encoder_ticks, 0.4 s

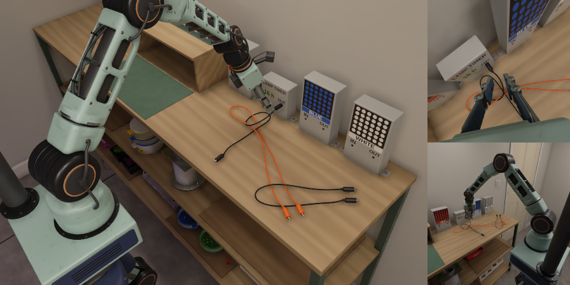R joints -10 41 1 92 -29 29 56, 669 54 108, 39 -16 -91, -38 -92 0, 30. Torso joints 413. Base. Camera -42 -630 876, 42 59 -69, 76 -64 -8
1934,2513,2055,3098,1723,2375,2683,30,413,0,0,2048

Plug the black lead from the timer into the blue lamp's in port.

1829,2523,1958,3093,1749,2442,2891,30,413,0,0,2048
